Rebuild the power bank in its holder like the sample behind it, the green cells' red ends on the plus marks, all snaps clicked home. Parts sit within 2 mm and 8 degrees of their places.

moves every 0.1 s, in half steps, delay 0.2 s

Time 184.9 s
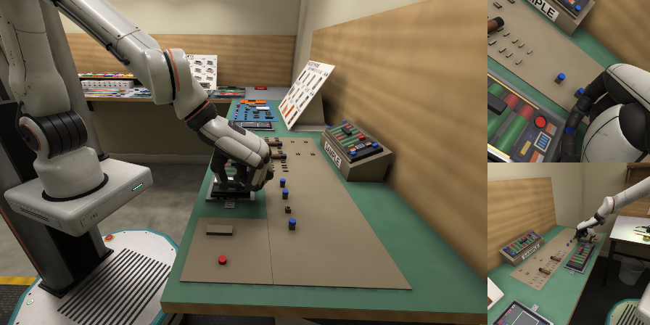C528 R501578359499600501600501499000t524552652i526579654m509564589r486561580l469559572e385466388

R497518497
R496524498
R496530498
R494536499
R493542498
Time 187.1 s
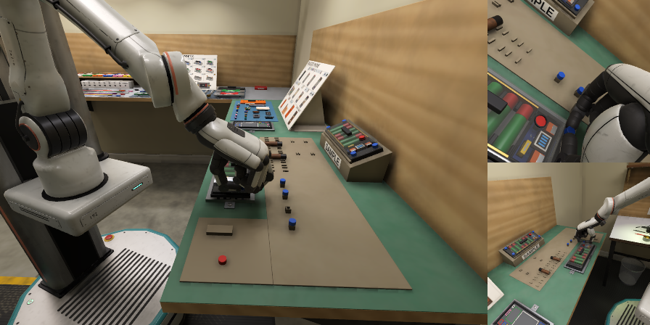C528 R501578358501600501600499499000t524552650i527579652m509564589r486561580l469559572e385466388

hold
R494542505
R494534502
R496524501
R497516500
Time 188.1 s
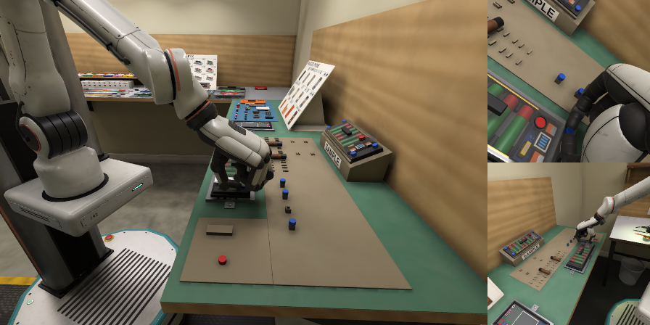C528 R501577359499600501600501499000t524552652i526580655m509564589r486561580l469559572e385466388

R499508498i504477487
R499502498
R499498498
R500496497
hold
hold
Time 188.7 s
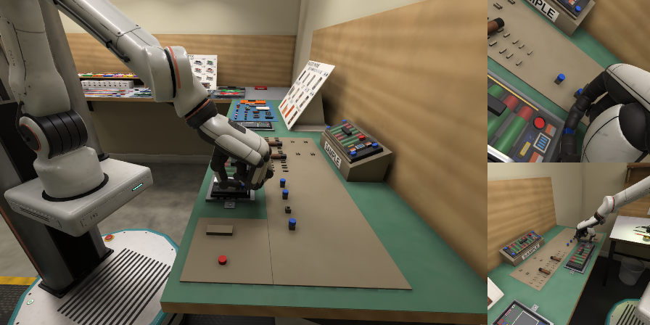C528 R500577359499600501600501500000t524552653i527579655m509564589r486561580l469559572e384466388

hold
R500496497
R500492497
R500490497
R500492497
R500496497
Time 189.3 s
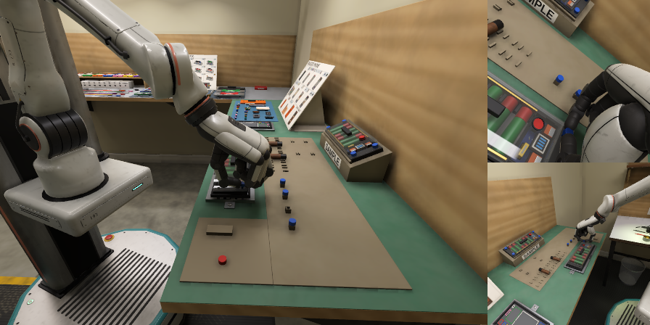C528 R500575359499600501600501500000t524552653i527579656m509564589r486561580l469559572e383466389

hold
hold
R500506497
R500510497
R500514497
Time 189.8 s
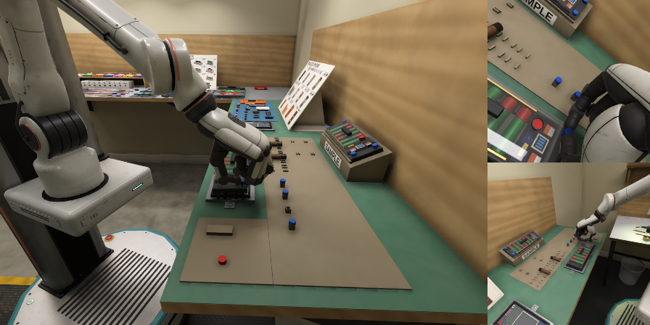C528 R500574359499600501600501500000t524552653i527579656m509564589r486561580l469559572e383465389

R500512497
R500508497
hold
hold
Rt504519490i503480488
Rt503515493i502484491m500500499r499501499l500501499
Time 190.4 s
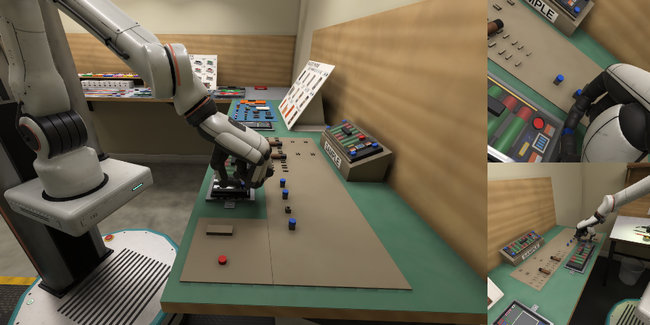C528 R500576359499600501600501500000t524552653i527579656m509564589r486561580l469559572e384466389

Rt503511496i502488494
Rt502509497i501490495r500500499
R502500499t502508497i501492496l501499500
R502498499t502507497i501493497m500500501
R500496497t501506497i501494497
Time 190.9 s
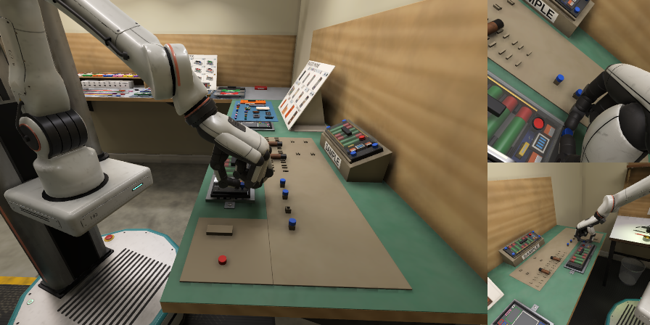C528 R500576359499600501600501500000t524550655i526579656m509564588r486562579l468560571e384466389

R500498497
Rt501505498i501495497
hold
hold
R500486497t501506498
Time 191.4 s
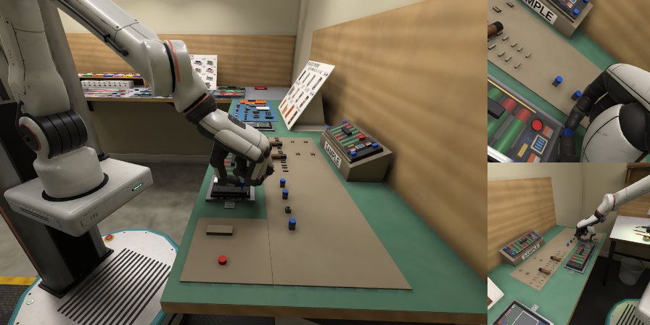C528 R500574359499600501600501499001t524550654i526579656m509564589r486561579l469559572e383465389

R503470495
R520468486
R540482477501502502500t501506497
R564494465
R579502455500504500500
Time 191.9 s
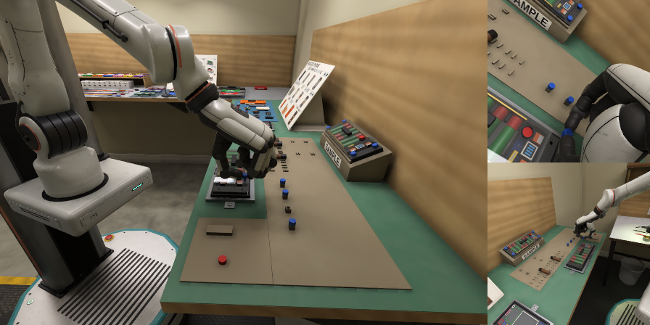C528 R505568357499600501600501499001t524550655i526580656m509564589r486561579l469559572e385466388

R584514451
R579524455500504497500
R554538468
R530542483
R512528493
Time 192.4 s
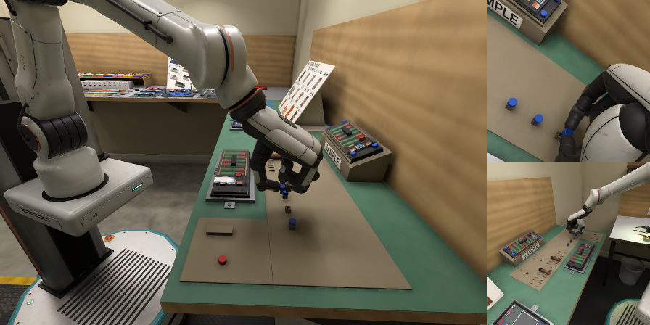C528 R524572346498600502600502497001t524550654i526580656m509564589r486561579l469559572e404472379

R505512496
hold
hold
R500506497
R500510497
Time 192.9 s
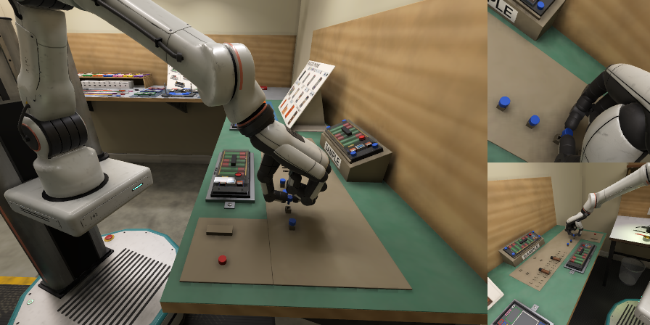C528 R526575345499600501600501496001t524550654i526580656m509564589r486561579l469559572e406473378

R500512497499502498500
R502512496
R502512496
R502512496
R500510497
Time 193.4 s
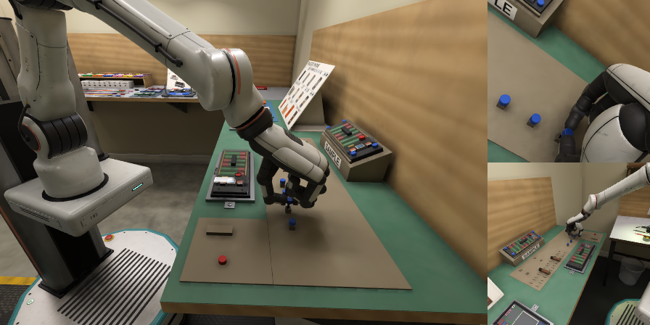C528 R526577345500600500600500495001t524550654i526580656m509564589r486561579l469559572e406473378

R502510499
hold
hold
hold
R500508497
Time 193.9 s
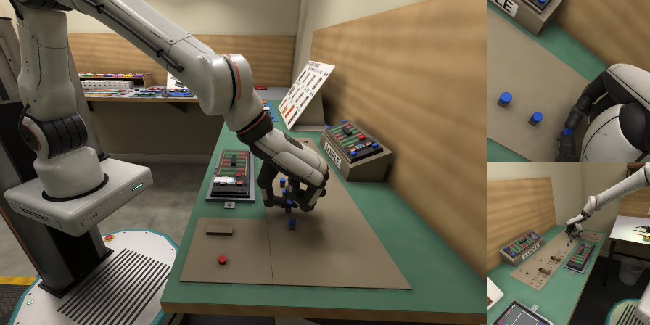C528 R526579345500600500600500495001t524550654i526580656m509564589r486561579l469559572e407473378

R500512497t500506498i501494497
hold
hold
hold
Rt500503499i500497499
R500504497t501500500i500499500
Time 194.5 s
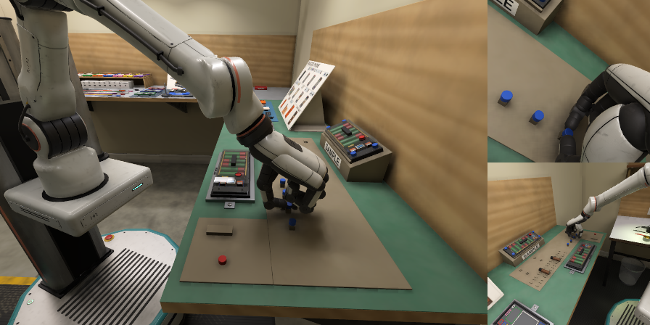C528 R526580345500600500600500495001t523550654i526580656m509564589r486561579l469559572e407473378

Rt500499500i500501500
Rt500498500i500502500
Rt500498499i500502499
Rt500497499i500503499
Rt500496500i499506500m500498506r500498505l501498505
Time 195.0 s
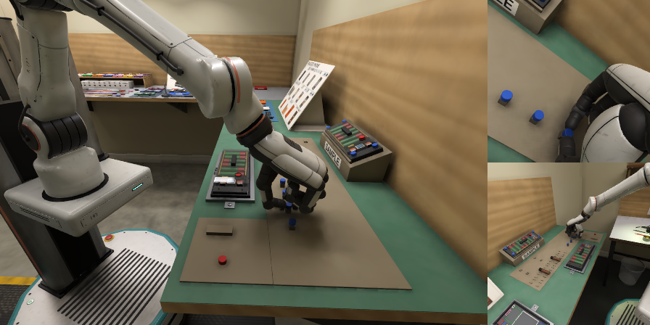C528 R526580345500600500600500495004t523548655i526582656m509564589r486561579l469559572e407473378

Rt501498501m500497510l500498504
Ri499504501m500497511r500497509l501497508
Rm499500509r500499505l501499505
Rm499501506
Rm500500503r500500503l501500502
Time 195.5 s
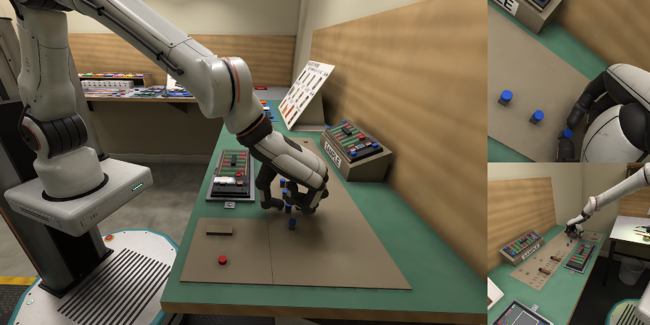C528 R526580345500600500600500495009t524544655i525588656m509561600r486558586l469556578e407473378

R502502499m500500502l500500502
R502500499r500500503l500500502
R502498499m500501501r500500503l500500503
hold
Rr500499502
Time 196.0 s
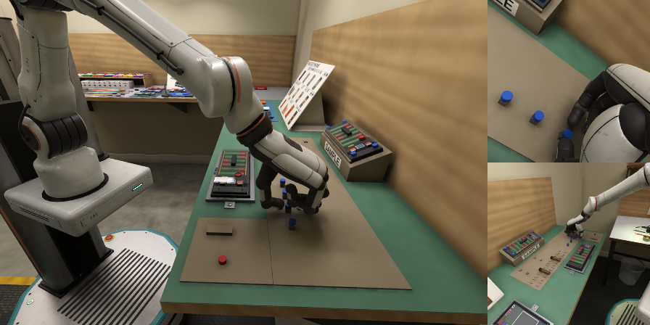C528 R526579345500600500600500495009t524544655i525589657m509561604r486558591l469556582e407473378

Rm500500501
R500504497
Rt500505500i500495500
hold
R500504497i501495500
Rt500503500i501495500
R500504497501498502500i501495500
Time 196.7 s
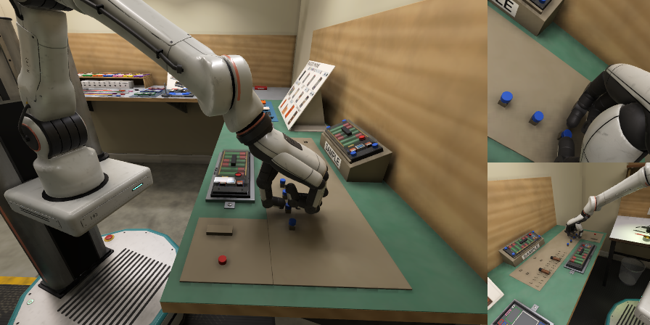C528 R526579345500600500600500495004t524548655i525586657m509562605r486557593l469556584e407473378

Rt500498500i500495500
Rt500501498i500498498
R502506499t501506496i501495496m500500496r500500497l501500498
Rt502512495i502491495m500499495r500500496l501501496
Ri502491495r500500496
